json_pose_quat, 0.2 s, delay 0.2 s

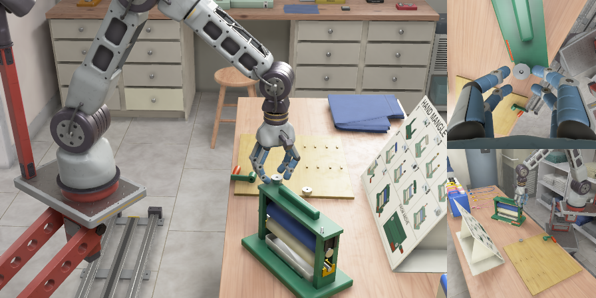R 506 -473 196, 0 0 -100, -84 54 0, 35, tips 19 -26 146, 18 25 146, -18 25 146, -18 -25 146. Base. Camera -551 -1165 947, 68 55 -47, 63 -78 -1
{"arm": {"position": [0.506, -0.473, 0.196], "rotation": [0.001, -0.482, 0.876, -0.002], "gripper": 0.035, "thumb": [0.019, -0.026, 0.146], "index": [0.018, 0.025, 0.146], "middle": [-0.018, 0.025, 0.146], "ring": [-0.018, -0.025, 0.146]}, "base": [0.000, 0.000, 0.000]}

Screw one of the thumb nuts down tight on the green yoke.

{"arm": {"position": [0.503, -0.471, 0.195], "rotation": [0.001, -0.557, 0.831, -0.001], "thumb": [0.018, -0.026, 0.146], "index": [0.018, 0.026, 0.146], "middle": [-0.018, 0.026, 0.146]}}
